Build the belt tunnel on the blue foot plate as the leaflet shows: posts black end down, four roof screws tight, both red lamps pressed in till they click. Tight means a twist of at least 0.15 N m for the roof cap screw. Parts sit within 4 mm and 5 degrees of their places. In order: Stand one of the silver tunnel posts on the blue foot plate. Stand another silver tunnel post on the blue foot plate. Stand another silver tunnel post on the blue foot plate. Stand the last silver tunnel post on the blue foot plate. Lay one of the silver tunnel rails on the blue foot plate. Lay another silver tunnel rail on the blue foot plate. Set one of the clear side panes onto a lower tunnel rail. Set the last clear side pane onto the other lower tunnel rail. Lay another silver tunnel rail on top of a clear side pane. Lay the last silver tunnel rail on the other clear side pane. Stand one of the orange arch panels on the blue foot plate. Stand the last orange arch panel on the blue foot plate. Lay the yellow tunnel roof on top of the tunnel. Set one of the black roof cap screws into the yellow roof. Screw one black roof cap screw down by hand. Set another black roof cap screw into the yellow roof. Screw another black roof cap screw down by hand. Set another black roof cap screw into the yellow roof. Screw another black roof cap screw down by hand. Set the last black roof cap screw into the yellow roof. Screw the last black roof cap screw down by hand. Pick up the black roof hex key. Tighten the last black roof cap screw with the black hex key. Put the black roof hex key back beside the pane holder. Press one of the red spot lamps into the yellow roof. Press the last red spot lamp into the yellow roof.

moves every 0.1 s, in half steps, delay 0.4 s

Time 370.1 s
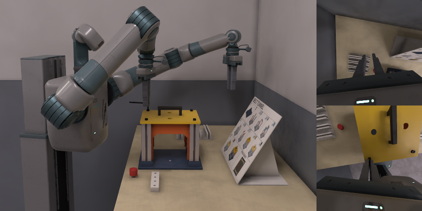C511 R486590682500600500463500407005e484497601 L595581744500600500530500404024e517542765

hold
hold
R496498497500492500500
R496496497500486500500
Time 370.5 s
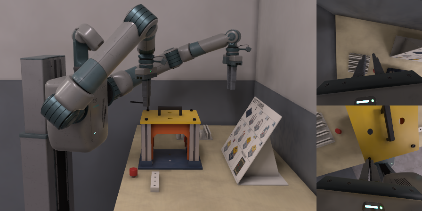C511 R487590682500600499460499408005e484498601 L595581744500600500530500404024e517542765

R496494497500486500500
R496490497
R497484499
R497478499
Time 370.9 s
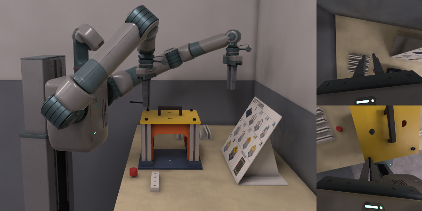C511 R486590682500600500464499407005e485498601 L595581744500600500530500404024e517542765

R497472499
R497466495500498500500
R497462470500490500500
R496464437500480500500
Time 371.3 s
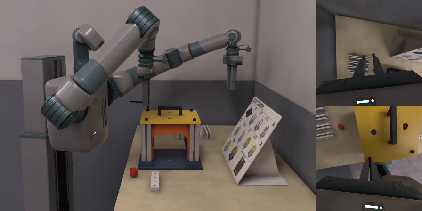C511 R486589682499600500469499405005e485498600 L595581744500600500530500404024e517542765

R494474396502466499500
R493486366502454499500
R492498346500448500500
R491508342498446501500
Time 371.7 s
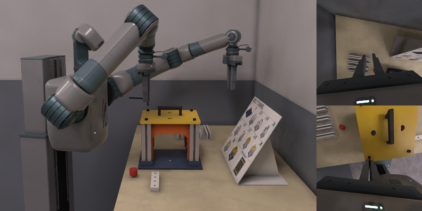C511 R486584680500600499471499404005e484496595 L595581744500600500530500404024e517542765

R491512353498448501500
R492514368498454501500
R494510401498466501500
R496506431497476499500
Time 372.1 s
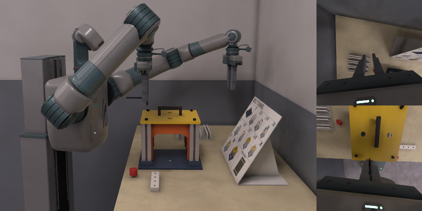C511 R486582659500600501496501400005e487499571 L595581743500600500530500404024e517542765

R495504462
hold
R497500493500498500500
hold
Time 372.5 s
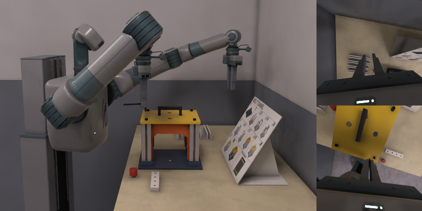C511 R485584638500600501521501402005e488506553 L595581743500600500530500404024e517542765

hold
hold
hold
R498502501500508500500
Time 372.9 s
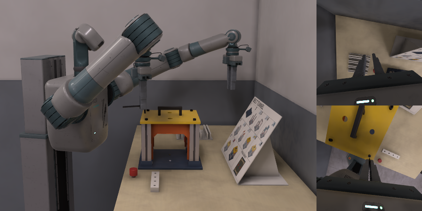C511 R485584635500600500525500403005e488506551 L595581744500600500530500404024e517542765

R499504503500516500500
R501510502500530500500
R502514504500540500500
R502516504500546500500
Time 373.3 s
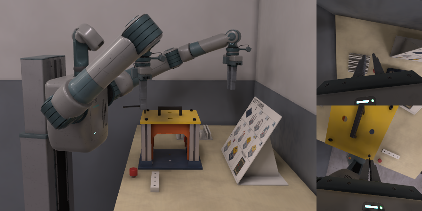C511 R485584635500600500525500403005e488506551 L595581744500600500530500404024e517542765

R503516505500548500500
R502514504500542500500
R502512504500532500500
R501508502500520500500
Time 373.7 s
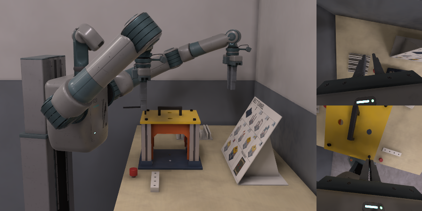C511 R485586636500600500508500400005e486504552 L595581744500600500530500404024e517542765

R500506500
R499504498
R496504497
R496504497502494499500
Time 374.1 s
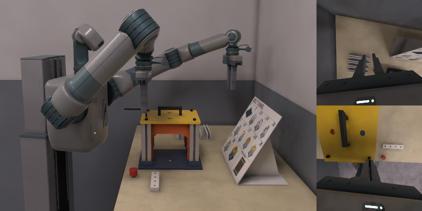C511 R486589637500600500485500401005e485502554 L595581744500600500530500404024e517542765

R496502497502490499500
R496502497500494500500
R497500499500504500500
R498500501500514500500
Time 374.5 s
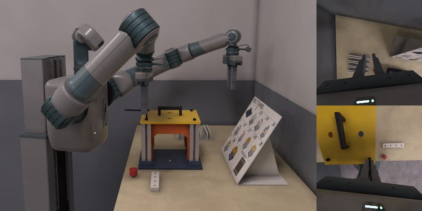C511 R486590637500600500482500402005e485502554 L595581744500600500530500404024e517542765

R498500501500516500500
R498500501500514500500
R497500499500510500500
R497500499500510500500
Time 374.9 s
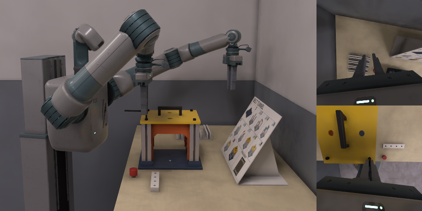C511 R486590637500600500484500401005e485503554 L595581744500600500530500404024e517542765

R497500499500510500500
R497500499500508500500
hold
hold
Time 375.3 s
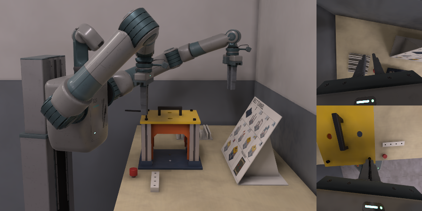C511 R486590637500600500477500403005e485502555 L595581743500600500530500404024e517542765

hold
R497500499500516500500
R498500501500532500500
R498500501500544500500e479476512
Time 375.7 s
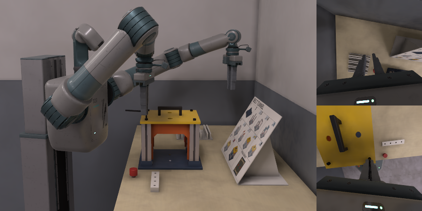C511 R486590637500600500473500404005e484501555 L595581744500600500530500404024e517542765

R499500503500546500500
R496498497500492500500
R496498497
hold
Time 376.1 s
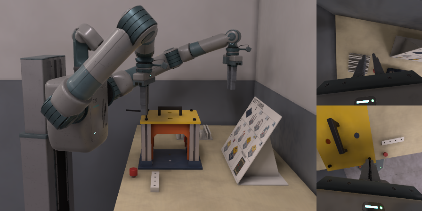C511 R486590637499600500460500408005e482499556 L595581744500600500530500404024e517542765

hold
hold
R496498497500490500500
R496498497500484500500
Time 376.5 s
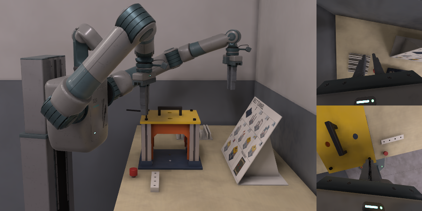C511 R486590637499600500463500407005e482499556 L595581744500600500530500404024e517542765

R496494497500486500500
R497490499
R497484499
R497478499
